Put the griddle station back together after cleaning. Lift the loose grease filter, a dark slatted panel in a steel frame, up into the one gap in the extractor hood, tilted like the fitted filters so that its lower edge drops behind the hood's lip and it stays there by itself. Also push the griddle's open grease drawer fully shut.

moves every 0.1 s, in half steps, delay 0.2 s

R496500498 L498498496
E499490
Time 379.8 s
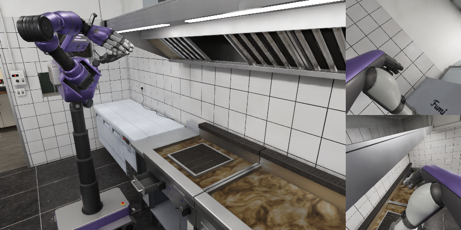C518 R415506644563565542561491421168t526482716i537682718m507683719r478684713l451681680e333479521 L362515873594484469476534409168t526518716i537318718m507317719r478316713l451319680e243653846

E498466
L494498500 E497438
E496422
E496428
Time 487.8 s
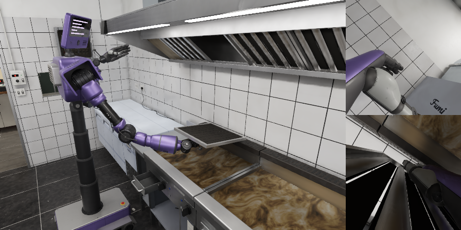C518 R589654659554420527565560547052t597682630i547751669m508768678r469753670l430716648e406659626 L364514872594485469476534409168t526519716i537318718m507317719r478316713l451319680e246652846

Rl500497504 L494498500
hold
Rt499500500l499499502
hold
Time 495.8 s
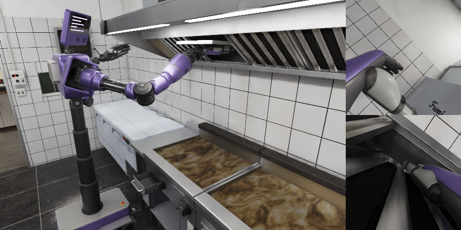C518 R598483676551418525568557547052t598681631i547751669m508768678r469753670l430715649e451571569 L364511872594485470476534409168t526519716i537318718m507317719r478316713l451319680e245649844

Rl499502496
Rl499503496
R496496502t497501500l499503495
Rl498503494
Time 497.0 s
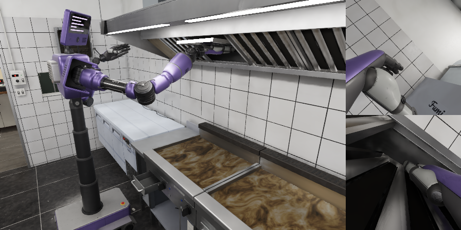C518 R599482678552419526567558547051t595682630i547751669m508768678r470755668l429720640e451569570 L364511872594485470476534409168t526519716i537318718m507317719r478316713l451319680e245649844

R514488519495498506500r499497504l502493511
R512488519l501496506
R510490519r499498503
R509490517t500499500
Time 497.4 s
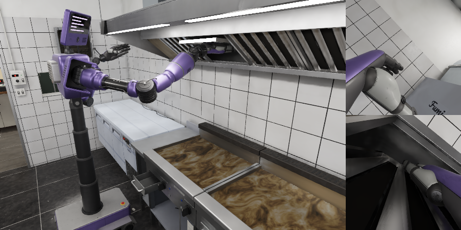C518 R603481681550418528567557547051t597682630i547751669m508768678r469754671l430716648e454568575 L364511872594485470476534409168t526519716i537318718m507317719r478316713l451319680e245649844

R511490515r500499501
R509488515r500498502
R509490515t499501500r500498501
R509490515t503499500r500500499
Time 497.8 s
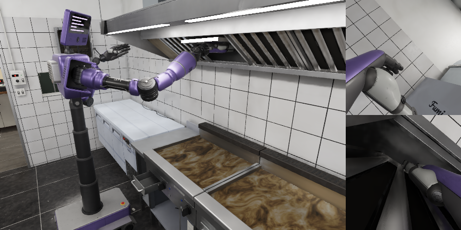C518 R607480685550418528567557547052t596682630i547751669m508768678r469753672l431715649e456565580 L364511872594485470476534409168t526519716i537318718m507317719r478316713l451319680e245649844

R509490515t502500500
R507492515t501500500
R503492514t499500500l499498502
R499494510
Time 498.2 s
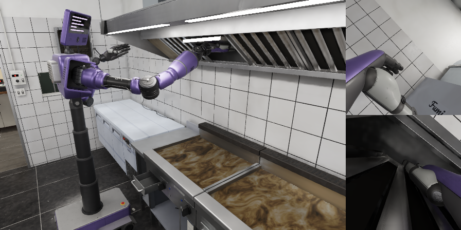C518 R611479687550418528567557547052t599681630i547751669m508768678r469753671l430715648e457563584 L364511872594485470476534409168t526519716i537318718m507317719r478316713l451319680e245649844

R495494508t498500500r500501500
hold
Rt497501501
Rt501500500
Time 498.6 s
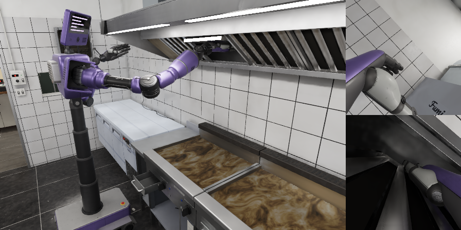C518 R612479687551418528567557547052t596682630i547751669m508768678r469754670l430715649e458563585 L364511872594485469476534409168t526519716i537318718m507317719r478316713l451319680e245649844

Rt498501500
Rt501500500l501499502
hold
Rl501498502
R494492504
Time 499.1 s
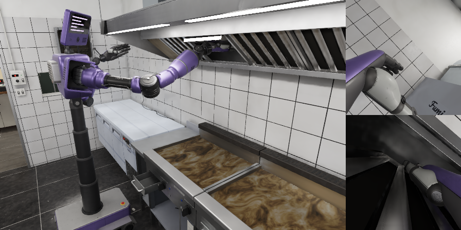C518 R612479688551419528567558547051t595683630i547751669m508768678r469754671l430715649e458562585 L364511872594485469476534409168t526519716i537318718m507317719r478316713l451319680e245649844

R494486504l500499501
R492480505t500499500l500499502
R492474505l500498502
R492472505t501500500l500498502
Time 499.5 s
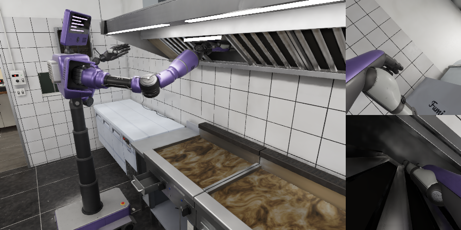C518 R612478687551418528567558547051t597682630i547751669m508768678r469754671l430716648e458561585 L364511872594485470476534409168t526519716i537318718m507317719r478316713l451319680e245649844

R492468505t499501500
R492468505499500508500t499501500
R492470505t499500500l500498502
R492470505
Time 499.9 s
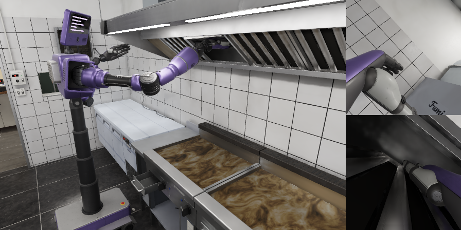C518 R612473687550418528567557547052t597682630i547751669m508768678r469754671l430715648e458557585 L364511872594485470476534409168t526519716i537318718m507317719r478316713l451319680e245649844

R492470503t501500500
R492474505
R493482507
R493486507498500506500
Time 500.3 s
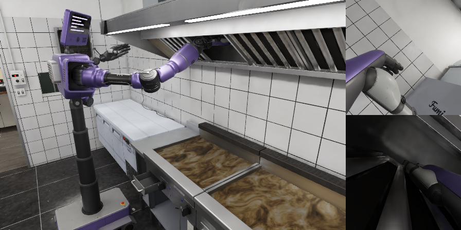C518 R612467687551418527567557547051t596682630i547751669m508768678r469754671l430715649e459553585 L364511872594485470476534409168t526519716i537318718m507317719r478316713l451319680e245649844

Rt500500499
R495496506
Rl501498503
Rt501500500
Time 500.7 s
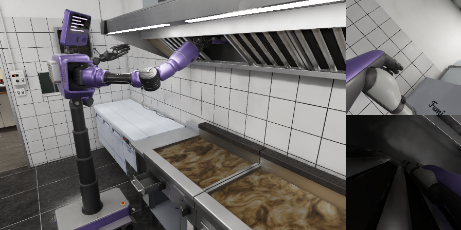C518 R612465687551418527567557547051t597682630i547751669m508768678r469754671l430715649e459551586 L364511872594485470476534409168t526519716i537318718m507317719r478316713l451319680e245649844

Rt499500501
R490498505t499500501
R488498505
R484498501
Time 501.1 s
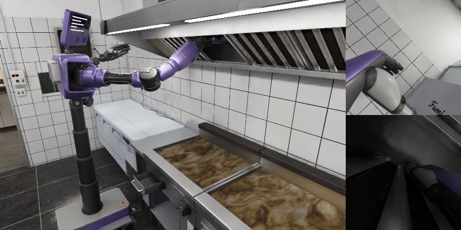C518 R612464687551418526567557547052t598682630i547751669m508768678r469754671l431715649e459551586 L364511872594485469476534409168t526519716i537318718m507317719r478316713l451319680e245649844

R480496496
R475496492l500498501
R475496492
R475496494t501500500
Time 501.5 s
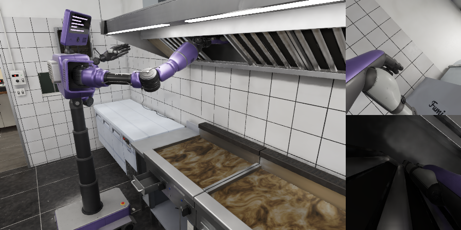C518 R610465686551418526567557547051t596682630i547751669m508768678r469754671l431715649e458552584 L364511872594485469476534409168t526519716i537318718m507317719r478316713l451319680e245649844

R477496494l500498503
R480498496498498502500l500499502
R484502497500498500500t501499500l500498503
R490504497502498498500t499500500l500499502
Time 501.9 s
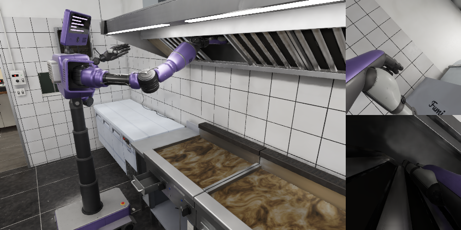C518 R606465684551418527567557547052t598682630i547751669m508768678r469754671l430715649e457553579 L364511872594485469476534409168t526519716i537318718m507317719r478316713l451319680e245649844

R492506499504500496500t500499500
R492506499504500494500t500500499l499498502
R492506499505500492500t499500500
R492504495509500489500t500501500
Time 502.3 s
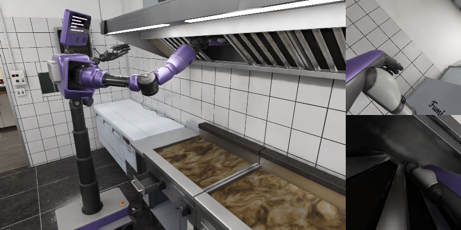C518 R604466683548416526569554548052t597682630i547751669m508768678r469755669l431716648e456558579 L364511872594485469476534409168t526519716i537318718m507317719r478316713l451319680e245649844

R491506493511502489500r500498502l499498502
R491508493511502489500r500497502
R491510493511500487500i500499501
R489514491511500485500t501499500
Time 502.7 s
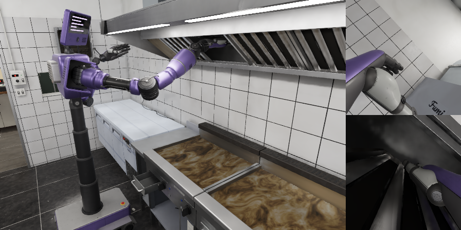C518 R602469683544414525571550549052t598682630i547752668m508769678r469756668l430715649e456566582 L364511872594485469476534409168t526519716i537318718m507317719r478316713l451319680e245649844

R489520491511502485500i499498502m499499501r500497503
R489522491511502485500t499500500m499499502r500497504l500501499
R489520491511502485500r501496504
R489518489511502485500i500498503r501496505
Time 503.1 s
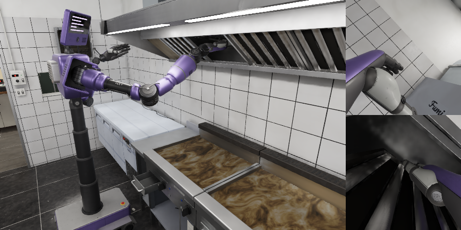C518 R601475683538411523574545551053t598681630i547752668m508769677r469755668l430713651e456578587 L364511872594485469476534409168t526519716i537318718m507317719r478316713l451319680e245648844

R487518489511502483500r501496505
R487518489513502483500m500498502r501497504
R489520489513502485500i500497503r501496505
R489522489511502485500m500498502
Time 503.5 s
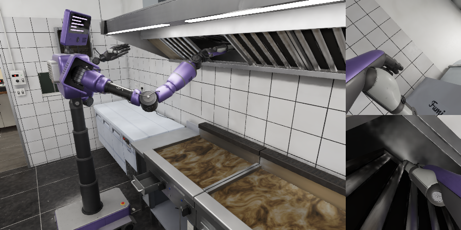C518 R599481682532408521577539552053t597682630i547752669m507769678r469754669l430714650e454590594 L364511872594485469476534409168t526519716i537318718m507317719r478316713l451319680e245648844

R489520487511502485500
R491514485511502487500i499498502r500497504
R493506487511502489500
R493498489
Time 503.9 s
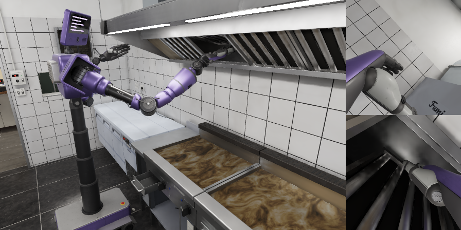C518 R597487682526405518579532553052t597682630i547751669m507768678r469753671l430714650e451601603 L364511872594485469476534409168t526519716i537318718m507317719r478316713l451319680e245648844

R493492491507502493500
Rr500497503
R495488488
hold
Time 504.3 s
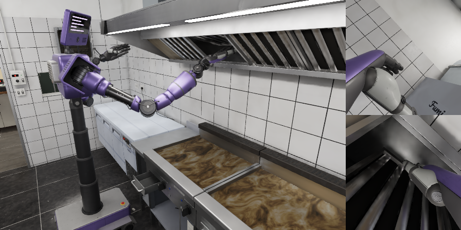C518 R596490681523404516580528553051t597682630i547750670m507768678r469753671l430714650e450605608 L364511872594485469476534409168t526519716i537318718m507317719r478316713l451319680e245649844

R495490488505500494500i500499502m501499502
R495492488507500491500i500499501r501498503
R493496487509502489500
R491504489511502487500m501500500
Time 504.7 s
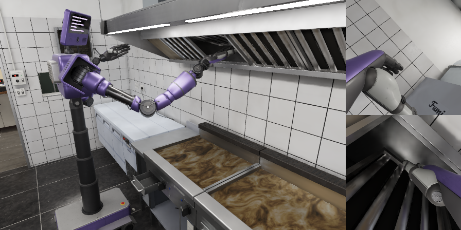C518 R596490681523404515580528553052t597682630i546751670m507769678r469753671l430714650e450606609 L364511872594485469476534409168t526519716i537318718m507317719r478316713l451319680e245649844

R491510487513502483500r500498502
R491514485515502483500r500498501e503496610
R491514485517502483500
R489514483517502483500i500499502m500498502r500497503
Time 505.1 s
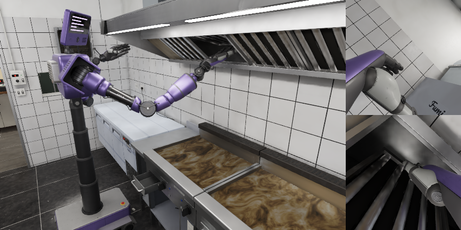C518 R595492680517402512581521554053t597682630i546751669m508771676r469754670l430714650e448610617 L364511872594485470476534409168t526519716i537318718m507317719r478316713l451319680e245649844

R487512485515502481500
R485510485515502483500m500496504r500496505
R487506485513502485500i501498503m500494506
R487500487511500487500m500493507
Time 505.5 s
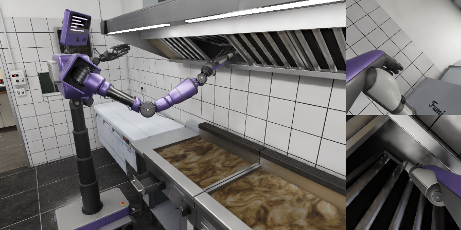C518 R593498678506400505583508555054t597682630i547752669m508772675r469754669l430714650e446612630 L364511872594485470476534409168t526519716i537318718m507317719r478316713l451319680e245649844

R489496489509500491500i501499501
Ri500497502m500494506
Ri500498502m500494507
Ri501500500m500493508
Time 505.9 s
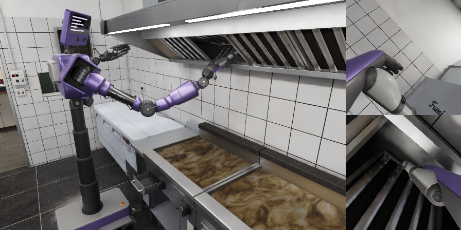C518 R592500677501400501583502555052t597682630i547750671m508769677r469753671l430714650e446612633 L364511872594485469476534409168t526519716i537318718m507317719r478316713l451319680e245649844

Ri500501499r499499502
Rt503495502
R495490492r500499501
Rt522488503
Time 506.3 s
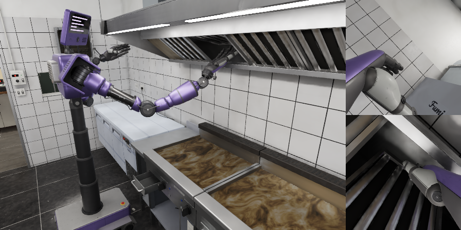C518 R592500677502400501583502555051t597682630i547750671m508768679r469752673l430714650e446613633 L364511872594485469476534409168t526519716i537318718m507317719r478316713l451319680e245649844

Rt534481502
Rt533481501
Rt529480499
Rt527479497
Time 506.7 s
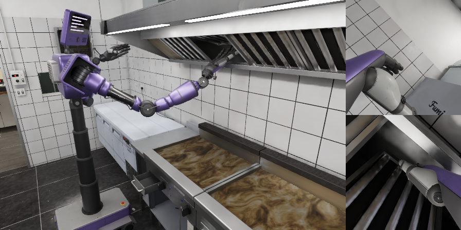C518 R592500677502400501583502555063t618669634i547750670m508767679r469752672l430714650e446612633 L364511872594485469476534409168t526519716i537318718m507317719r478316713l451319680e245649844

Rt520478503
Rt516478505m499494506
Rt514477506
Rt512475507
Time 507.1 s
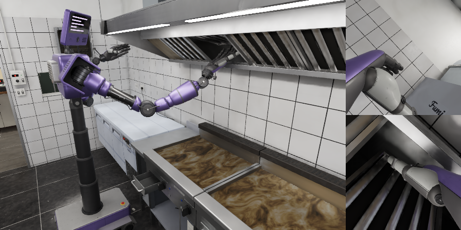C518 R592500677502400501583502555090t653642632i547750670m508767679r469752672l430714650e446613633 L364511872594485469476534409168t526519716i537318718m507317719r478316713l451319680e245649844

Rt511473507
Rt510470508m500495505
Rt507466510
Rt505465511
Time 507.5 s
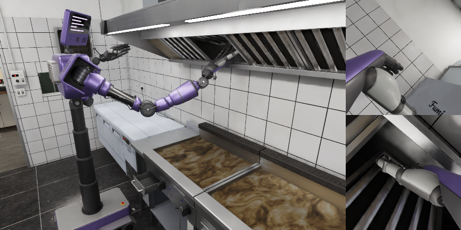C518 R592500677502400501583502555121t669612642i547750670m507767680r469752673l430714650e446613633 L364511872594485469476534409168t526519716i537318718m507317719r478316713l451319680e245649844

Rt504466508
Rt502463506
Rt500465505
Rt499465503
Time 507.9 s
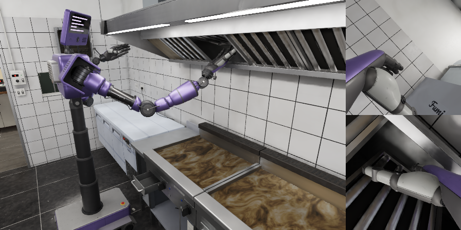C518 R592500677502400501583502555164t677568655i547750670m508766679r469752673l430714650e446613633 L364511872594485469476534409168t526519716i537318718m507317719r478316713l451319680e245649844

Rt498466500
Rt495468501
Rt494470501
Rt495473497
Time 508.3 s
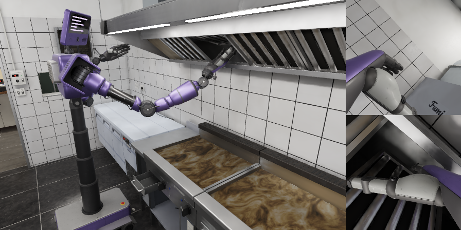C518 R592500677502400501583502555168t676518659i547750670m508766679r469752673l430714650e446613633 L364511872594485469476534409168t526519716i537318718m507317719r478316713l451319680e245649844

Rt493481501
Rt491488505
Rt495495504
Rt493497506m500496505
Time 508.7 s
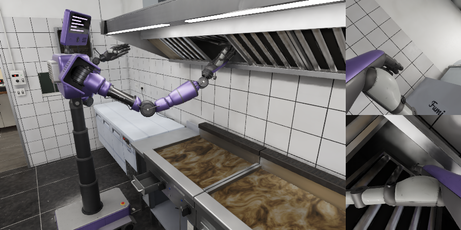C518 R592500677502400501583502555168t669488659i547750670m508766679r469752673l430714650e446613633 L364511872594485469476534409168t526519716i537318718m507317719r478316713l451319680e245649844

Rt491497508
Rt489497509
Rt490497508
Rt486496510l501501499
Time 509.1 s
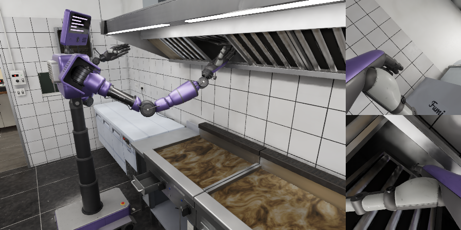C518 R592500677502400501583502555168t659482668i547750670m508767679r469752673l430714650e446613633 L364511872594485469476534409168t526519716i537318718m507317719r478316713l451319680e245649844

Rt483496512
Rt485497510
Rt484497509
Rt484497508
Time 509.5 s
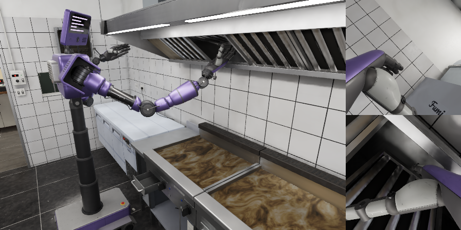C518 R592500677502400501583502555168t638477683i547750670m508767679r469752673l430715649e446613633 L364511872594485469476534409168t526519716i537318718m507317719r478316713l451319680e245649844

Rt482497509
Rt477497511r500500501
Rt476498510
Rt479498508
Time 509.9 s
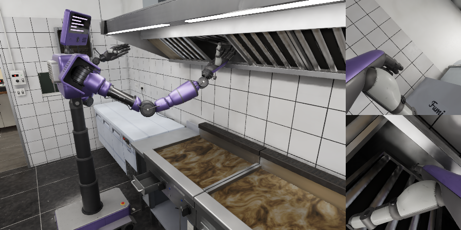C518 R592500677502400501583502555168t620473692i547750670m508767679r469752672l430715649e446613633 L364511872594485469476534409168t526519716i537318718m507317719r478316713l451319680e245649844

Rt480498506
Rt477499507
Rt480500505
Rt479500505
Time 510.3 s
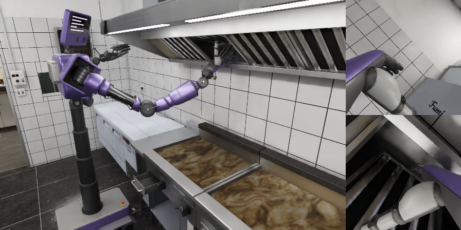C518 R592500677502400501583502555168t591470704i547750670m508767679r469753673l430715649e446613633 L364511872594485469476534409168t526519716i537318718m507317719r478316713l451319680e245649844

Rt480500503
Rt478501503
Rt479501502
Rt477502502
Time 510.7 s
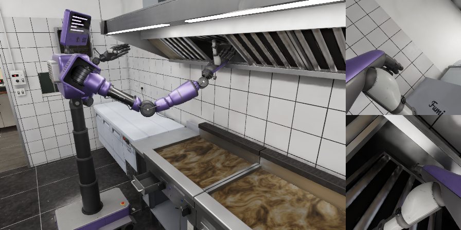C518 R592500677502400501583502555168t563470711i547750670m508767679r469753673l430715649e446613633 L364511872594485469476534409168t526519716i537318718m507317719r478316713l451319680e245649844

Rt478502501
hold
hold
hold
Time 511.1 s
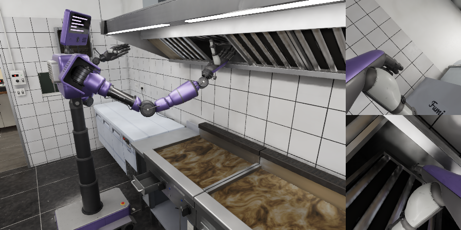C518 R592500677502400501583502555168t533472713i547750670m508767679r469753672l430715649e446613633 L364511872594485469476534409168t526519716i537318718m507317719r478316713l451319680e245649844

R495492492504500498500
R493492491502500502500
R493494489500502504500m499495505
R493494489498502504500
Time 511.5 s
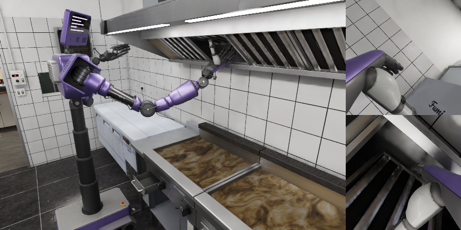C518 R592500677502400501583503555168t527472713i547750670m508767679r469752673l430715649e446613632 L364511872594485469476534409168t526519716i537318718m507317719r478316713l451319680e245649844

R493494491498500504500r501498501
R493492491498500504500m500496505
R493492489498500502500
R493490491496500504500t501503501
